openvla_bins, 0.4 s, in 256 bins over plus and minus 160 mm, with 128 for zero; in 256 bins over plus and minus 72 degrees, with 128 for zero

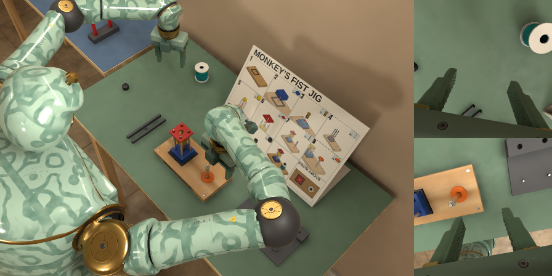R 37 80 1147, -1 56 83, 67 62 -40, 52. L -122 -261 1427, -2 57 82, 95 26 -16, 71. Base. Camera 1158, 1 -56 -83

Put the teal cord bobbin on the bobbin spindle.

167 161 74 128 128 129 121 137 133 146 128 128 128 165 128 128 128
